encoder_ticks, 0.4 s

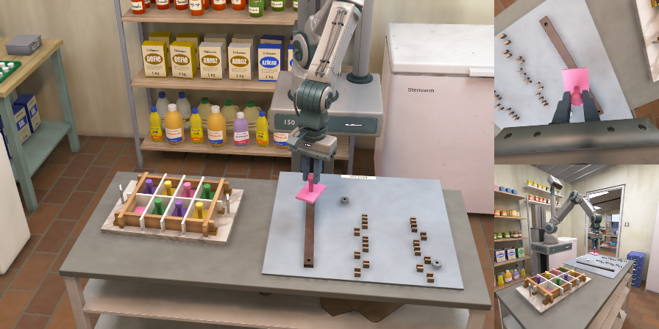R joints -30 38 -37 104 29 49 2, 565 22 163, 0 0 -100, -39 -92 0, 18. Torso joints 423. Base. Camera 1835 69 1009, -83 -14 -54, -14 99 -3
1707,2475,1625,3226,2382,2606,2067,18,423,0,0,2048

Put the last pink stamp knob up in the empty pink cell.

1890,2481,1650,3190,2362,2624,1856,0,423,0,0,2048
